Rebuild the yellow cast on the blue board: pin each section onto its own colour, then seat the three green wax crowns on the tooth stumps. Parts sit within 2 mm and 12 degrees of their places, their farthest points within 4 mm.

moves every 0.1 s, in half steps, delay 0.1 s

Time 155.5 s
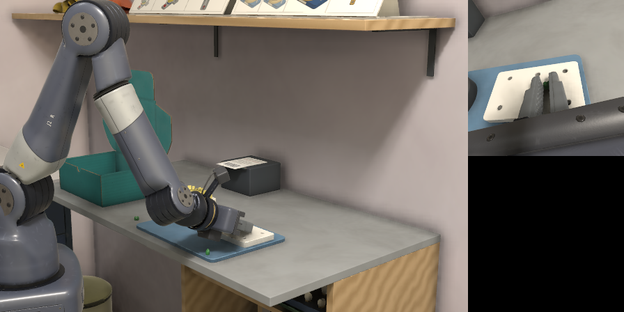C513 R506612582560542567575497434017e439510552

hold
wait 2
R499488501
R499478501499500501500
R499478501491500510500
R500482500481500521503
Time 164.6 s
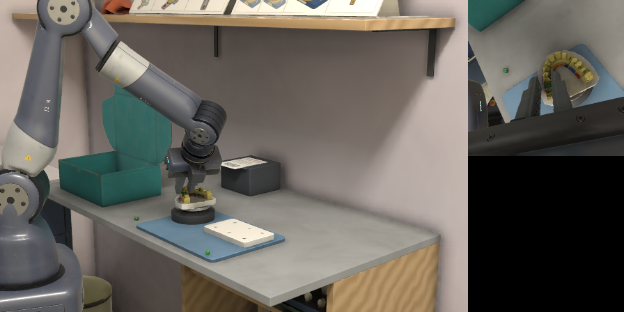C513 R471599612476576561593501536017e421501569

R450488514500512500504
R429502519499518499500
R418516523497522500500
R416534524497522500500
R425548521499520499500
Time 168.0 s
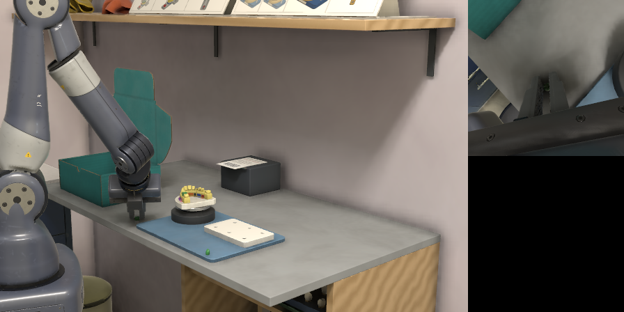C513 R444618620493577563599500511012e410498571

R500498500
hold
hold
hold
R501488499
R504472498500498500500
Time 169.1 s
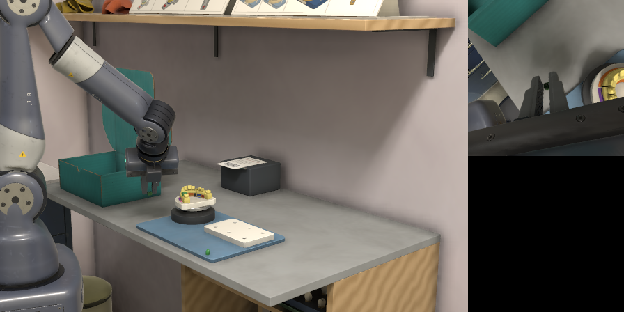C513 R455600620481579559595500531011e406497569

R576472496499460501500
R576484496501462501500
R576494496503462503500
R569502498504466504500
R559508497506470503500
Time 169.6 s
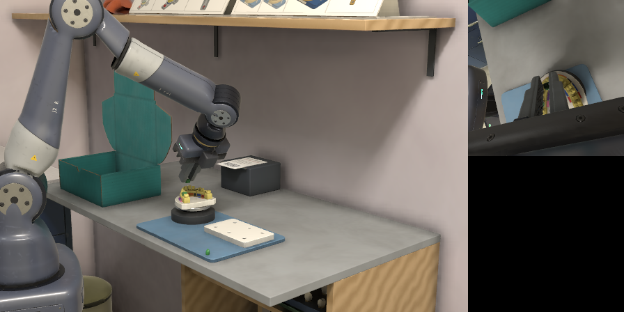C513 R476595619460578549579502562011e431505574

R541512496504480501500
R523512499503490500500
R508508500501496501500
hold
hold
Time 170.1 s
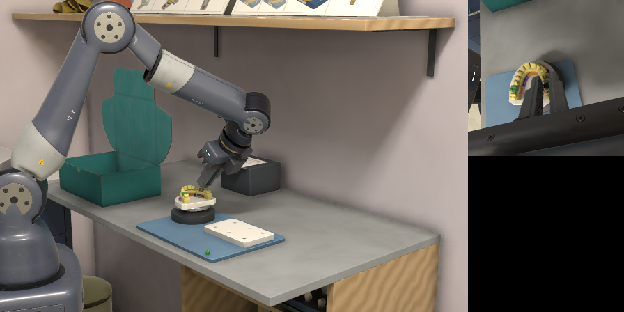C513 R483598618454576546571502570011e440510576

R499498499501500499500
hold
hold
R497498500
hold
hold
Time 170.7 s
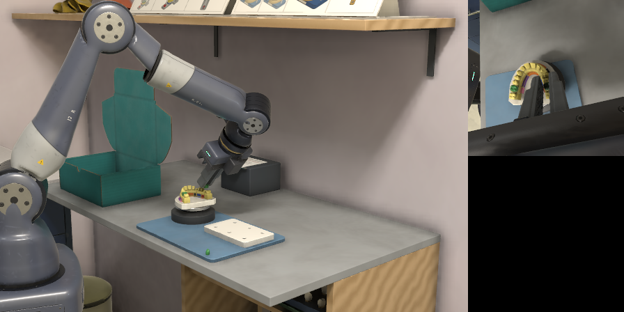C513 R482598619454576546571501570011e440510576

R496498499
hold
hold
hold
R499502499497500500500
R497504497
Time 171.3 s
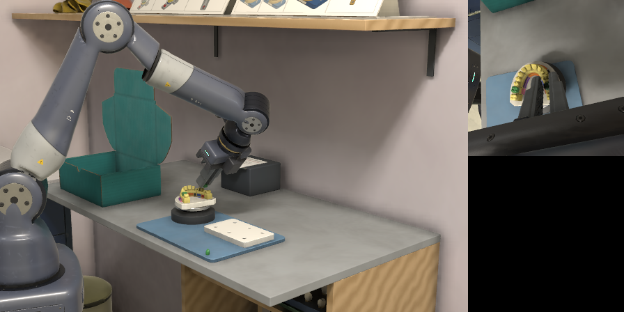C513 R482598619454576546571501570011e439509576

R497504497
R499502499
R499504499
R499504499
R499504499
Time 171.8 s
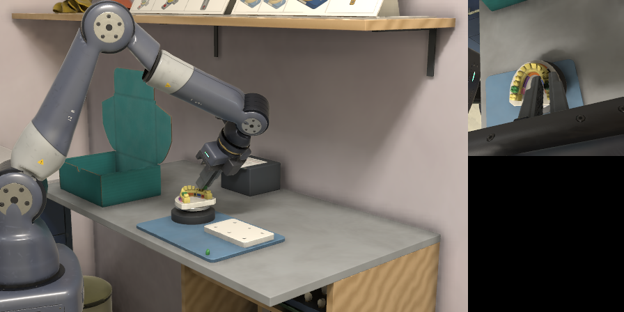C513 R482599619454576545571502570011e440510576

hold
R499502499
hold
hold
hold
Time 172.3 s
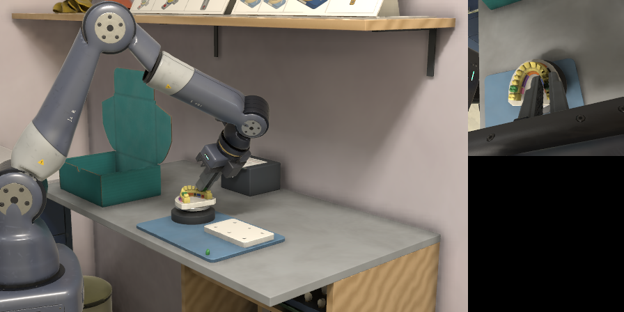C513 R482600618454576545571502570011e440510576

hold
hold
hold
R501500499
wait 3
R499502499500500500496
R497504500500500500504
R497506500
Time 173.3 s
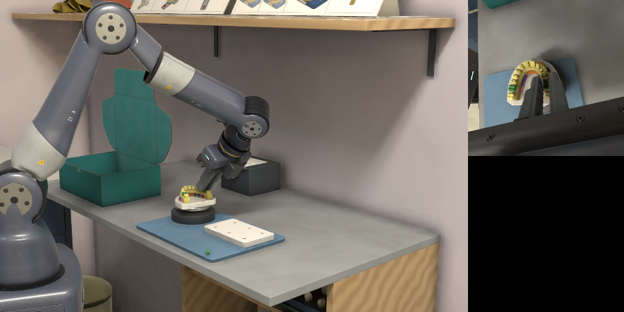C513 R482600618454576545571502570011e440510576

hold
R497508500499500499500
R499506499
R499502499500500500500
R499500499
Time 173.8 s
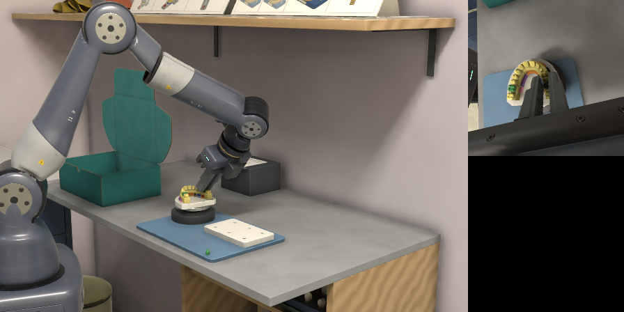C513 R482601618454577545571502570011e440510576

R499498499
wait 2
R499500499490500491500
R499500499479500481500
R499500499485500484500
hold
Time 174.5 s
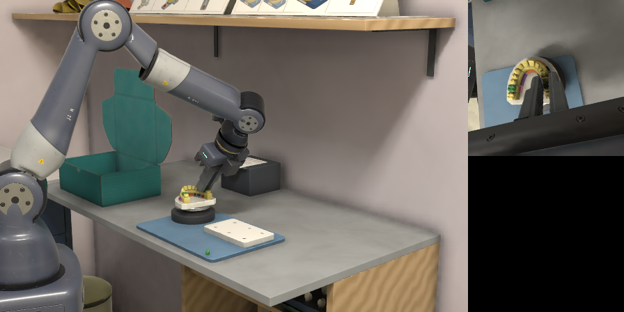C513 R482601619461584538572502570011e436508577

hold
R499498499500500500510
R499498499499500499506
hold
hold
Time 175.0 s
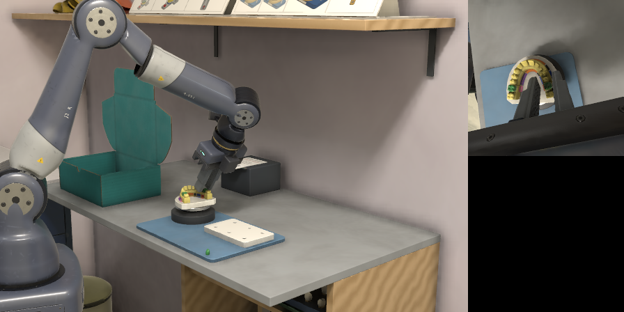C513 R482601618462585537572502570017e435507577

hold
hold
R499488499
R500478494499498499500
R503480470495494488500
R504488445492490476497
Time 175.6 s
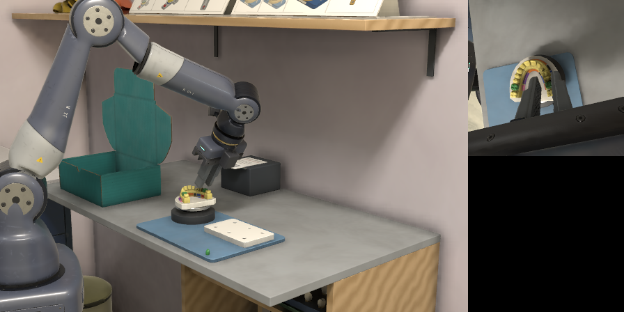C513 R482598616465587535570500571017e433506576

R503492430489488471500
R505498426486486468500
R506502427486484468500
R506504427484486470500
R506506427483486468500
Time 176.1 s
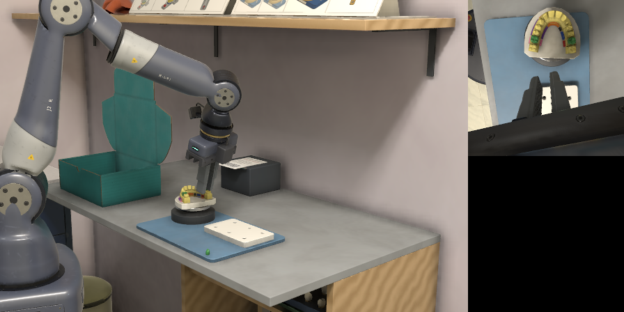C513 R484598595490598519558490581014e419500570

R506506427483484468500
R506508427483484471500
R507510426480486471500
R506514427480486471500
R506518427479484473500
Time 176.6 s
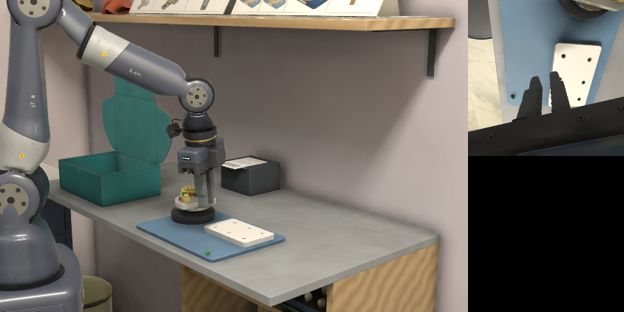C513 R486600577513599504544490589014e408498567

R506522427479484473500
R506528430477486474500
R505536435479488476500
R506540446482490481500
R502534464489494488500
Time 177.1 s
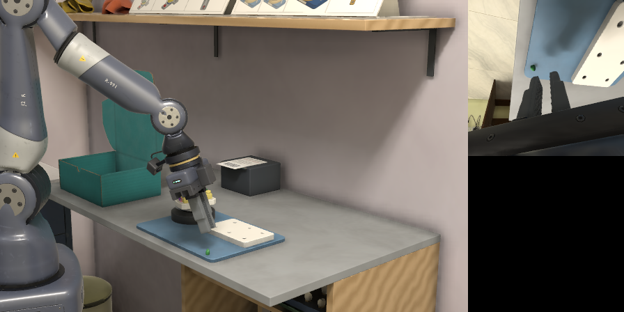C513 R488609560535593489531499595014e405497565

R499524483494498495500
R500512494497500497500
hold
hold
hold
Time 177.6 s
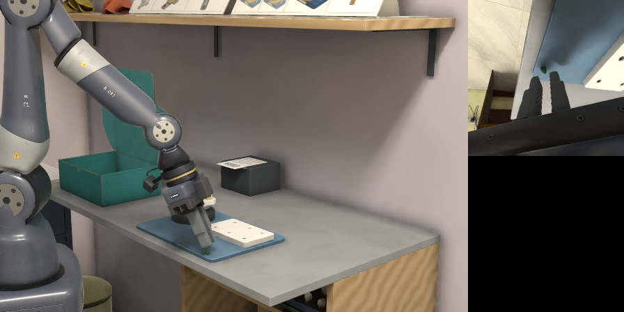C513 R488612558538592487530501596014e407498565

hold
hold
R501500499
hold
R501500499
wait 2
R499506499
R500512500
R501512499
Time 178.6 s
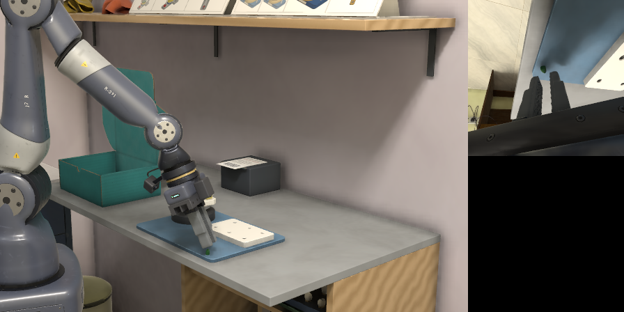C513 R488613558538592487530501596014e409498565

R500510500
R499508499
R499506499499502499500
R499504499
R500502500500500500500
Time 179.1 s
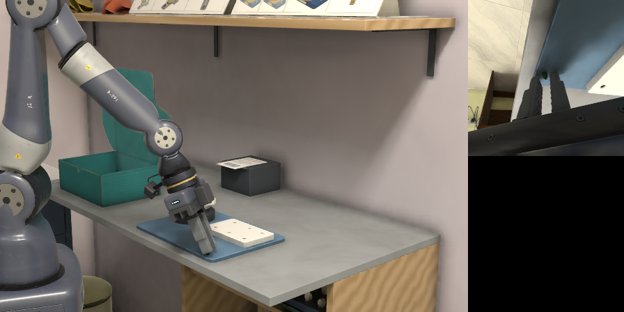C513 R488615558538591486530502595014e411498565

hold
R500500500500500500497
hold
hold
R499498499500500500497
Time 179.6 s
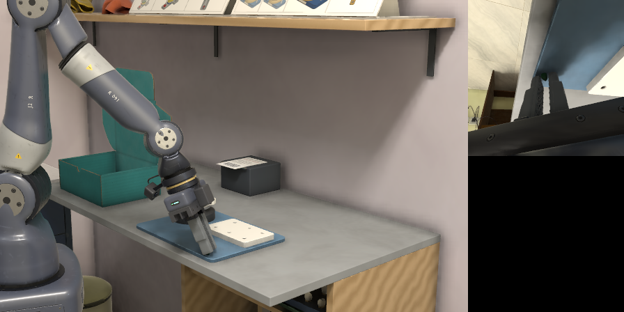C513 R488616558538591486530501595011e411498565

hold
hold
hold
R501500499500500500497
hold
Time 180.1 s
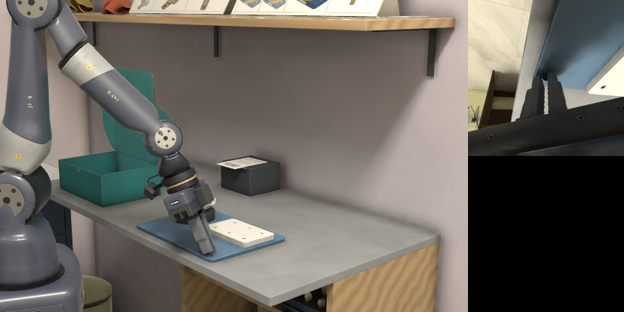C513 R488615558538591486530502595008e411498565

hold
hold
R499490501
R498476509
R496458531501502499500
R493446558501504499500
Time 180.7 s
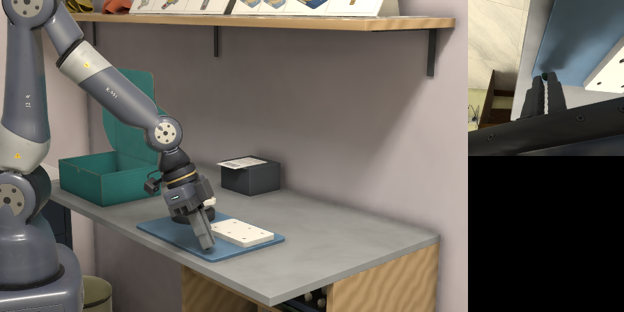C513 R488611560539591486531501595008e406497566

R489448581500504500500
R487460593499504501500
R487470598500506500500
R486476603501506501500
R487482604501506501500
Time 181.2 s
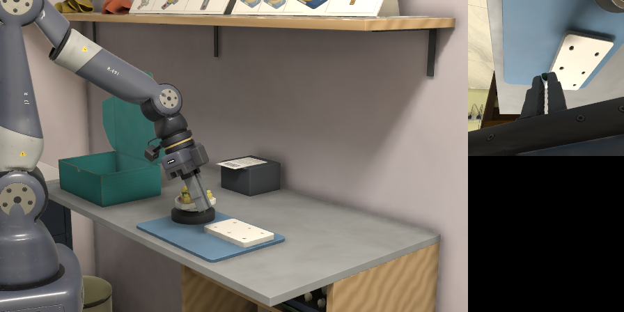C513 R484600585538591484536502593008e400497568

R487486607500506500500
R486490606500506500500
R487494604500506500500
R488498591501506501500
R490500577501506501500
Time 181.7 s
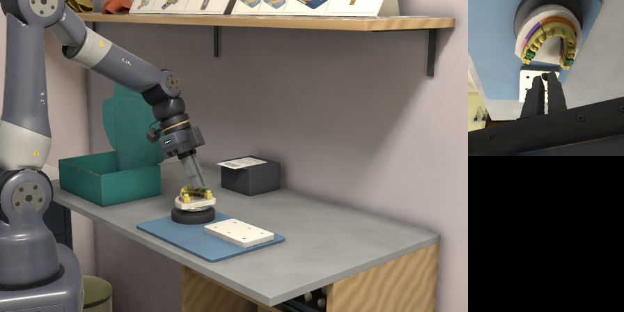C513 R481597613537591481541502591008e407498577

R493504550
R496506526
R498504509
hold
hold
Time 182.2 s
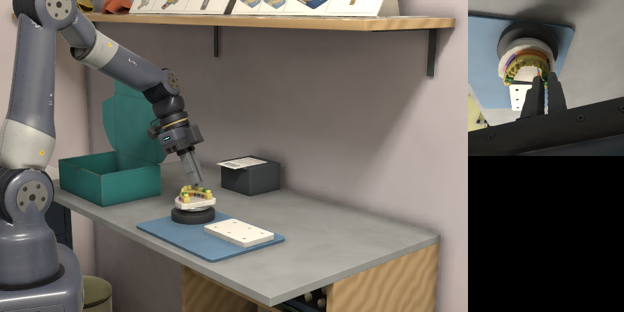C513 R480598621537591481543501590008e409499581

hold
R500502497
R499504499
R500504500
R500504500
R499504499
R500504497
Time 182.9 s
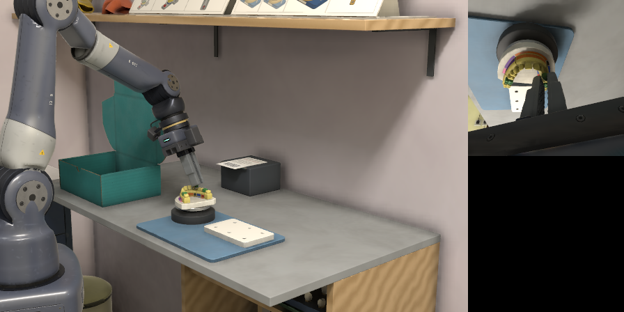C513 R480599621537591481543501590008e410499581

R500504497
hold
hold
hold
R500504500
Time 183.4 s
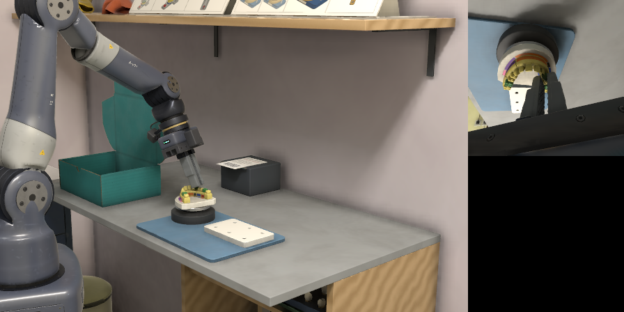C513 R480600621537591481543501590008e410499582

R500508500
R500510497
hold
R501506499
hold
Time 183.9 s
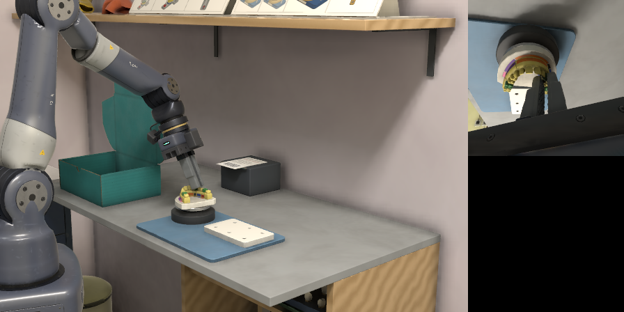C513 R480601621537591481543501590008e410500582

R500504500
R500500500
hold
hold
R500500500501500501506
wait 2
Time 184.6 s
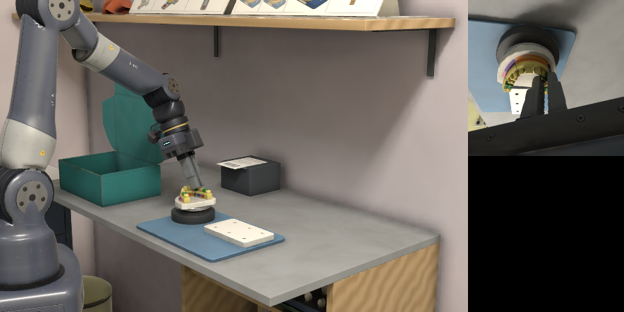C513 R480601621536591481543502590014e410500582

hold
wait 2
R500490497
R500478497
R497462497
R496450496500500500540
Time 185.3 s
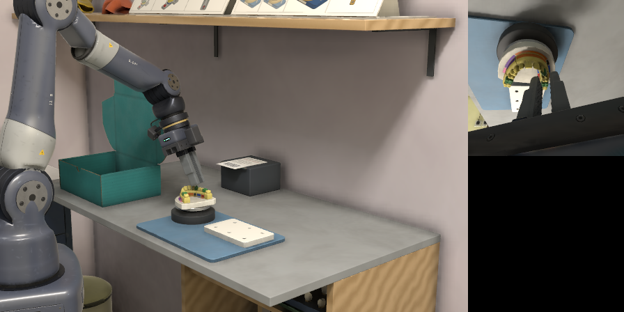C513 R480596621536591481543501590014e408499580

R490438491500500500540
R482432487500500500540
R478434486500500500536
R476442484
R478456486
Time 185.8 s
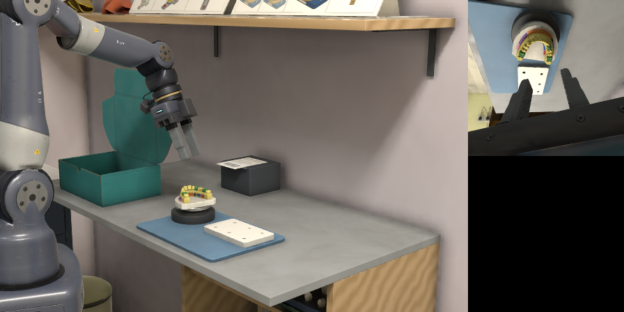C513 R475579618536591482543501590051e400497571

R484472488
R491486492
hold
hold
hold
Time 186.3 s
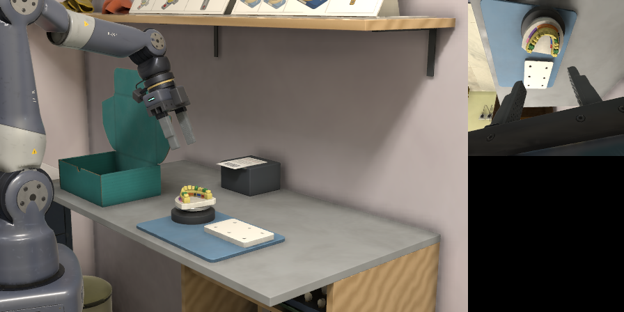C513 R472576616536591481543501590060e397497568

hold
hold
hold
hold
hold
